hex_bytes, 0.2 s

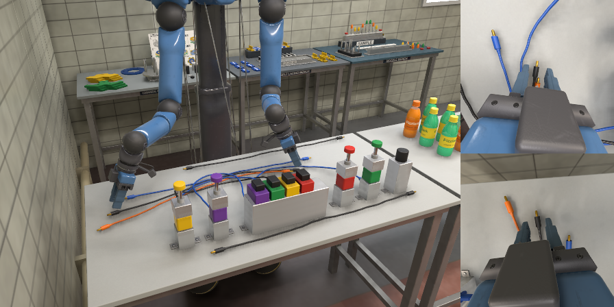R -407 718 1026, -38 90 -19, -47 -1 88, 34. L 251 718 1286, 42 91 -2, -6 0 -100, 34. Base. Camera 1629, -1 47 88, 100 2 0

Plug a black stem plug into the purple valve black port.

7A47FF8B9800800800A497CE80D8C7800800800C64800800800
